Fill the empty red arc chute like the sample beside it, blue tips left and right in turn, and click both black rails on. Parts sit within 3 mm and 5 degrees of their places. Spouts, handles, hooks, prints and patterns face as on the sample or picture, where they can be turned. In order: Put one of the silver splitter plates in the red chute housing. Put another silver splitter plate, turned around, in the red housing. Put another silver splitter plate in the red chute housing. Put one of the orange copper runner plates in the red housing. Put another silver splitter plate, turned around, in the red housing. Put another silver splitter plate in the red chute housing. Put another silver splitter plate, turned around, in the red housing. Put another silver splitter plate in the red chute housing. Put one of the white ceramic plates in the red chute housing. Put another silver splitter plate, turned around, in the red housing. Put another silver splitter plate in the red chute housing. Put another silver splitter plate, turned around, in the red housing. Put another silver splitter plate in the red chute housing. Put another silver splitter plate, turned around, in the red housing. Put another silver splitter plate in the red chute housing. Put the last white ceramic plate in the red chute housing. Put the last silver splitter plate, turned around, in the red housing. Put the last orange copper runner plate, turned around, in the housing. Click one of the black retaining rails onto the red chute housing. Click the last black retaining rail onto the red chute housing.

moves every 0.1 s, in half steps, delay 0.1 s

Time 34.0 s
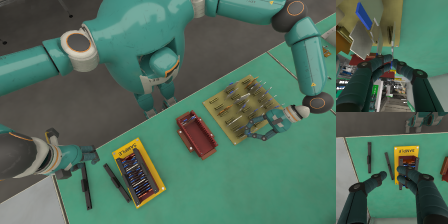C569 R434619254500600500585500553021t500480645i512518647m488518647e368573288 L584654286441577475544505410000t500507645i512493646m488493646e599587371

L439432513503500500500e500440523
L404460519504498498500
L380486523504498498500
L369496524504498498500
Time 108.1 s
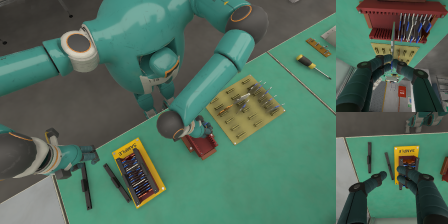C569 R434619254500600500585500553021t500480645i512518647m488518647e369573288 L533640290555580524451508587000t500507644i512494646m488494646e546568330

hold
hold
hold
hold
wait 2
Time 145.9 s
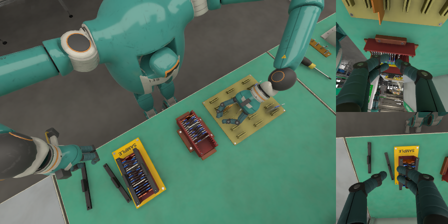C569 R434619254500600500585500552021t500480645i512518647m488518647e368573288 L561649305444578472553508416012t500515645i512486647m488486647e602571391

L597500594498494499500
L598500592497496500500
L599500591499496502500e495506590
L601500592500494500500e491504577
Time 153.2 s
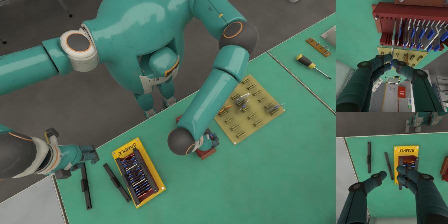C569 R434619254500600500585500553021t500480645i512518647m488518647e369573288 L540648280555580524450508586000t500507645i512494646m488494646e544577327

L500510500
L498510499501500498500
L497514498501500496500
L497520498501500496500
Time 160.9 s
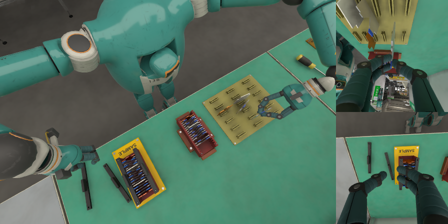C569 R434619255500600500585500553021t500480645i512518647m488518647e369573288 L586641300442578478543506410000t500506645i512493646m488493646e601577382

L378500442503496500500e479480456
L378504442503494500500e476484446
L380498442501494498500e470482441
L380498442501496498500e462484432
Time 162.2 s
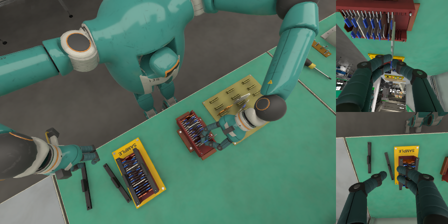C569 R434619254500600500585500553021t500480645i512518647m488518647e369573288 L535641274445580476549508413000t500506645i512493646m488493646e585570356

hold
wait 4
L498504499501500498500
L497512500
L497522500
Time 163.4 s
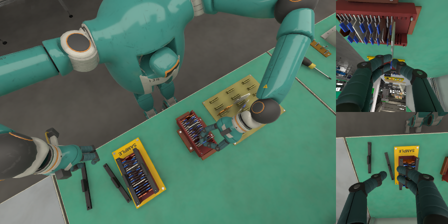C569 R434619254500600500585500553021t500480645i512518647m488518647e369573288 L534648274445580477549508413000t500506645i512493646m488493646e585573354

L500512500
L502508501
L502510501499500502500
L502514501498500503500
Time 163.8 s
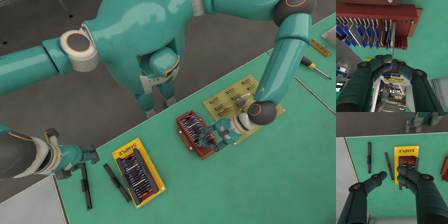C569 R434619254500600500585500553021t500480645i512518647m488518647e368573288 L534650274445580477549508413000t500506645i512493646m488493646e586575354

L503516502499500504500
L503520502499500504500
L502524501
L502526501499500502500
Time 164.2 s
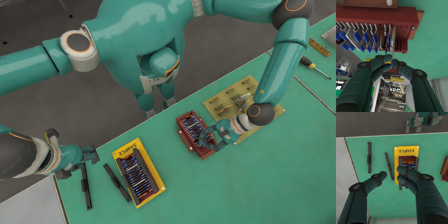C569 R434619254500600500585500553021t500480645i512518647m488518647e369573288 L535655274443578476549508413000t500506645i512493646m488493646e587579354

L500520500
L500514500
L500508500
hold
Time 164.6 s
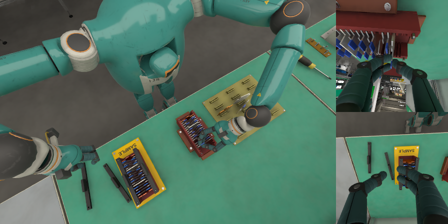C569 R434619254500600500585500553021t500480645i512518647m488518647e369573288 L535659274443578475549508413000t500506645i512493646m488493646e587581354

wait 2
Lt500488495i500510496m500510496
L498498499t500499500i500501500m500501500
L498496499t500501500i500498500m500499500
Lt500502500i500497500m500497500
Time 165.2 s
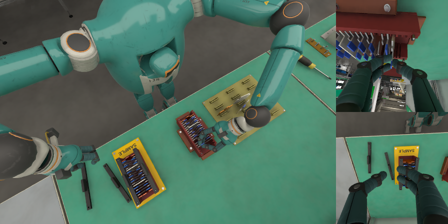C569 R434619254500600500585500553021t500480645i512518647m488518647e369573288 L535659274443578475549508413000t500508646i512492647m488492647e587581354

L499494502t500503499i500496499m500496499
L499490502t500506499i500494500m500495500
L500482500t500506499i500493500
L500472500t500504500i500493501
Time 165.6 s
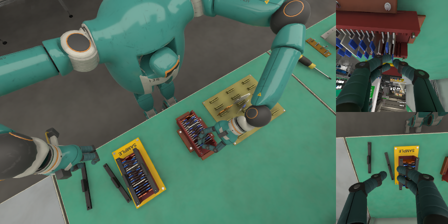C569 R434619254500600500585500553021t500480645i512518647m488518647e368573288 L535657274443578475549508413007t500512645i512489646m488488646e587580354

L502462501i500497501
L505460507501500498500i500500501
L520474523503502492500
L542492543507502485500
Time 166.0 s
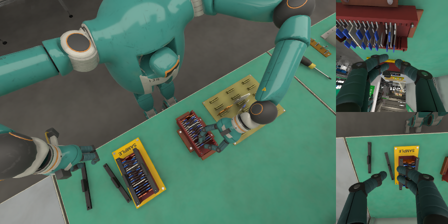C569 R434619254500600500585500552021t500480645i512518647m488518647e368573288 L536649275444579476548508413012t500515645i512485647m488486647e588574357

L565498569509504479500
L582498587511506473500e517444559
L590498596513506470500
L591500597515506468500
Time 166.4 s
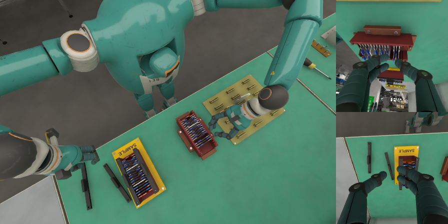C569 R434619254500600500585500552021t500480645i512518647m488518647e369574288 L551649292457589483547506412012t500515645i512486647m488486647e592564369

L591498597515506468500
L590500596515506468500
L590498596515506468500
L590500593516506470500e514492567
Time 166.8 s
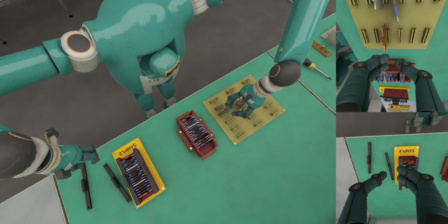C569 R434619254500600500585500552021t500480645i512518647m488518647e368573288 L571649314479598494545505411012t500515645i512486647m488486647e594557385

L580510583514506473500e520514559
L565520566512504479500e518520545
L539526541508504486500e511516521
L516520515503502492500e506512505
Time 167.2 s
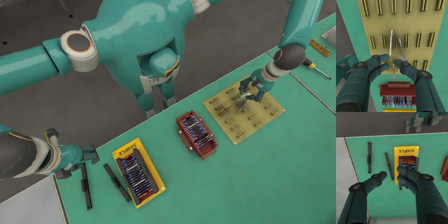C569 R434619255500600500585500553021t500480645i512518647m488518647e369573288 L587651331496600504543506410012t500515645i512486647m488486647e598560395

L503514505
hold
L501498498
hold
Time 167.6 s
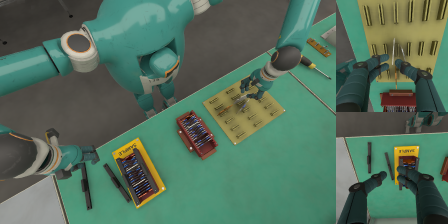C569 R434619254500600500585500552021t500480645i512518647m488518647e368573288 L588654332498600505542505409012t500515645i512486647m488486647e598561395

hold
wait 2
L500508500
L502518501
L502528501
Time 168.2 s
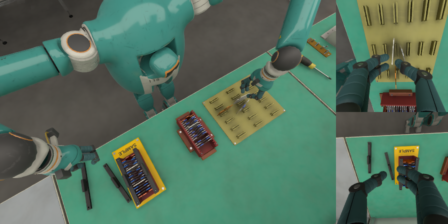C569 R434619254500600500585500553021t500480645i512518647m488518647e369573288 L588655332498600505542506409012t500515645i512486647m488486647e598562394

L500532500499500502500
L500526500
L500516500
hold
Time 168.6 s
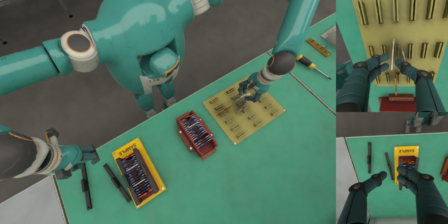C569 R434619254500600500585500553021t500480645i512518647m488518647e369573288 L588661332497600505542505409012t500515645i512486647m488486647e599564393

hold
hold
Lt500496500i500506500m500505500
hold
Li500506500m500505500
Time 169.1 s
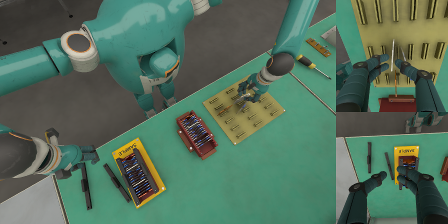C569 R434619254500600500585500553021t500480645i512518647m488518647e369573288 L588661332497600505542505409009t500513645i512488647m488488647e599564392

Lt500496501i500506500m500505500
Lt500496501i500505500m500505500
Lt500495500m500505500
Lt500495498i500505498m500504499
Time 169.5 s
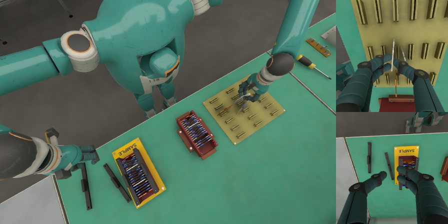C569 R434619254500600500585500552021t500480645i512518647m488518647e369573288 L588661332497600505542505409000t500510646i512493648m488493647e599564393

Lt500486493i500512494m500510495
L500496500t500478486i500518489m500517490
L500484500t500476485i500520489m500519489
L498456499t500476486i500520490m500519490
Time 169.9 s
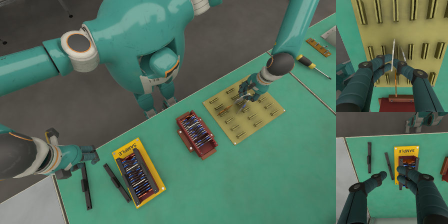C569 R434619254500600500585500553021t500480645i512518647m488518647e369573288 L588660332497600505542505409000t500508645i512494646m488494646e599563393

L495424496i500520490
L479412481501498498500e482460504
L452420457
L427444435504496498500
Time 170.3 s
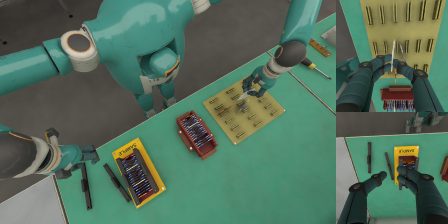C569 R434619255500600499585500553021t500480645i512518647m488518647e369573289 L585645329498600505543505410000t500508645i512494647m488494646e596556393

L411474420505494497500
L402492411504494498500
L399500408504494498500e439490383
L400500411504494498500e430494389
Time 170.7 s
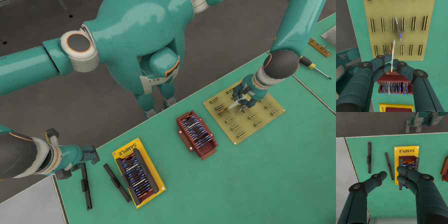C569 R434619254500600500585500552021t500480645i512518647m488518647e369573288 L565639311499600508546507412000t500508645i512494647m488494646e585553369

L396500408504494498500e423504394
L400502411503494500500
L404500412501494498500
L418500426501496498500
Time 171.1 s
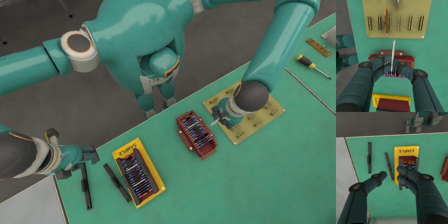C569 R434619254500600500585500552021t500480645i512518647m488518647e369573288 L543639291500599511551509414000t500508645i512494647m488494646e567555347

L441502449501496498500
L467502471
L489500489
hold
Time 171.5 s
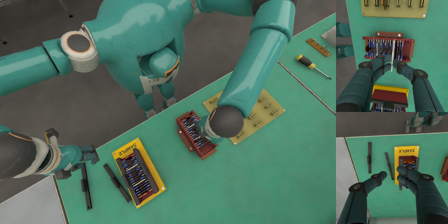C569 R434619254500600500585500553021t500480645i512518647m488518647e369573288 L532639281501599512553510416000t500508645i512494647m488494646e559559339

hold
hold
hold
hold
hold
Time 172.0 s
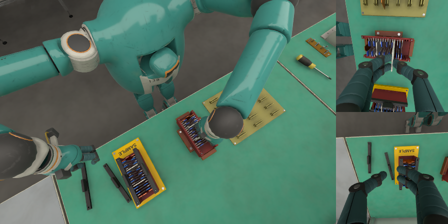C569 R434619254500600500585500552021t500480645i512518647m488518647e369573288 L532639281501599512553510416000t500508645i512494647m488494646e559559339

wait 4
L499508502498498503500
L499516504495498506500
L500524503496498505500
L502528501
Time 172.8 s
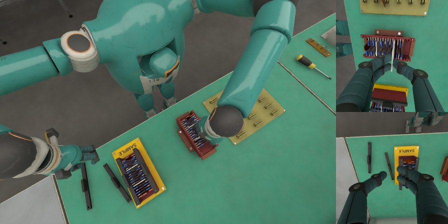C569 R434619254500600500585500553021t500480645i512518647m488518647e369573288 L532641281498600510553509416000t500508645i512494647m488494646e562560340

L499530502
L500524500
L500518500
L500514500
